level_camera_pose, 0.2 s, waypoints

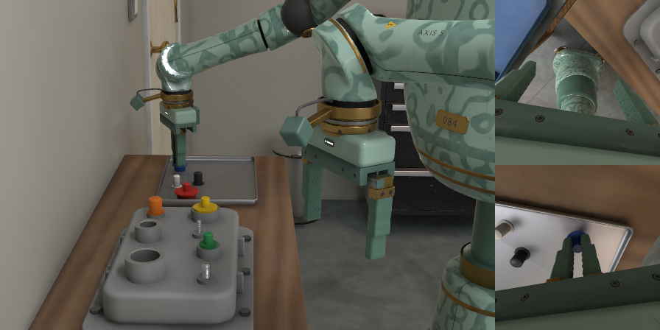R -144 494 1473, 1 100 0, -41 0 91, 12. L 113 334 753, 0 100 0, -49 0 87, 110. Base. Camera 525, 0 33 95, 100 -1 0
R464623618501600500459500591012 L528584438500600500451500587110 B500500500

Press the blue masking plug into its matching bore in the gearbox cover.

R464620618501600500459500591000
